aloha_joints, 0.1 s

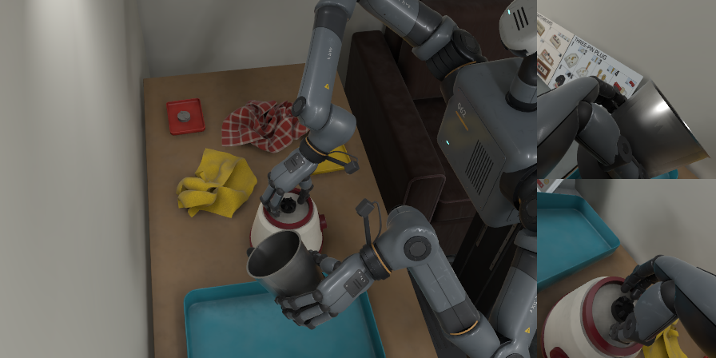R joints 117 62 -108 114 -104 50 -108, 517 -40 160, 2 -1 -100, 98 21 2, 48, tips 17 14 124, 26 79 124, 6 79 124, -13 40 66. L joints 25 39 -5 133 19 -94 101, 589 245 310, 61 -49 -62, -62 -78 1, 90, tips 16 24 117, 27 -83 125, 6 -82 126, -16 -83 122. Torso joints 591. Camera 769 745 1241, -16 -62 -77, -97 24 1
[0.442, 0.678, -0.085, 2.320, 0.327, -1.639, 1.758, 0.94, 0.016, 0.024, 0.117, 0.027, -0.083, 0.125, 0.006, -0.082, 0.126, -0.016, -0.083, 0.122, 2.034, 1.076, -1.890, 1.983, -1.820, 0.867, -1.882, 0.50, 0.017, 0.014, 0.124, 0.026, 0.079, 0.124, 0.006, 0.079, 0.124, -0.013, 0.040, 0.066, 0.591]

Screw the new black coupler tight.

[0.442, 0.677, -0.082, 2.323, 0.330, -1.641, 1.759, 0.78, 0.016, 0.001, 0.125, 0.025, -0.057, 0.120, 0.006, -0.066, 0.122, -0.017, -0.077, 0.121, 2.034, 1.076, -1.889, 1.983, -1.819, 0.869, -1.878, 0.48, 0.017, 0.017, 0.124, 0.026, 0.076, 0.124, 0.006, 0.076, 0.124, -0.013, 0.040, 0.066, 0.591]
